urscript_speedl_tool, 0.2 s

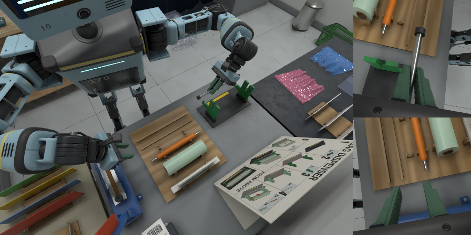R -179 587 194, 42 87 27, 55 0 -84, 36. L 159 595 480, -50 81 -32, -55 -1 84, 9. Base. Camera 758, 0 87 49, 100 0 0

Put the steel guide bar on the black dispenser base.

speedl(in_tool([0.084, 0.100, 0.191, 0.00, 0.00, 0.00]), a=5) # right
rq_move(172) # right
speedl(in_tool([-0.189, 0.026, -0.007, 0.00, 0.00, 0.00]), a=5) # left
rq_move(255) # left
set_base([0.000, 0.000, 0.00])
